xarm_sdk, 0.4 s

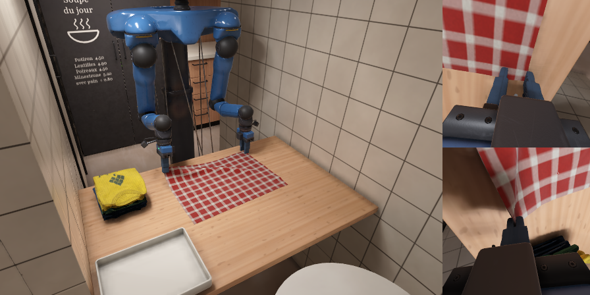R 325 -244 61, 24 -12 -96, 97 1 24, 2. L 292 220 21, 3 0 -100, -100 -7 -3, 28. Base. Camera 1379 -525 829, -75 41 -52, 48 88 1
right.set_servo_cartesian([325.1, -243.8, 60.8, 166.2, 6.8, 88.7])
right.set_gripper_position(18)
left.set_servo_cartesian([292.3, 219.8, 21.0, -178.3, 0.1, -86.1])
left.set_gripper_position(254)
base.move(0.0, 0.0, 0.0)

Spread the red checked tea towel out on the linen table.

right.set_servo_cartesian([325.2, -243.8, 60.7, 166.3, 6.8, 88.7])
right.set_gripper_position(1)
left.set_servo_cartesian([290.8, 218.8, 12.0, -178.8, 0.0, -86.2])
base.move(0.0, 0.1, 0.0)
